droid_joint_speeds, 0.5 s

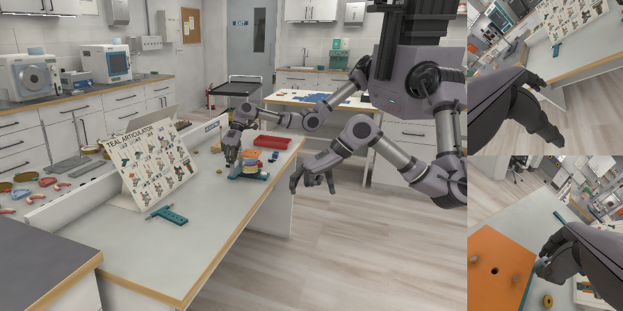R joints 43 -1 62 32 -83 -58, 661 -168 96, 5 2 -100, 49 87 4, 17, tips 14 30 124, 22 61 125, 5 63 126, -12 43 56, -28 40 50. L joints 7 40 129 40 -89 16, 470 360 214, 0 0 -100, -98 17 0, 96, tips 15 10 124, 26 -103 125, 5 -104 125, -11 -40 66, -27 -37 59. Torso joints 733. Base. Camera 776 1158 650, -8 -93 -37, -100 9 0

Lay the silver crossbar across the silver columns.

[0.07, 0.00, 0.26, -0.01, -0.28, 0.18, 0.58, 0.000, -0.023, 0.000, 0.003, 0.029, 0.000, 0.000, 0.028, 0.000, 0.000, -0.002, 0.010, 0.002, -0.005, 0.013, 0.00, 0.00, 0.00, 0.00, 0.00, 0.00, 0.00, 0.000, 0.000, 0.000, 0.000, 0.000, 0.000, 0.000, 0.000, 0.000, 0.000, 0.000, 0.000, 0.000, 0.000, 0.000, 0.000, 0.000, 0.000, 0.000]
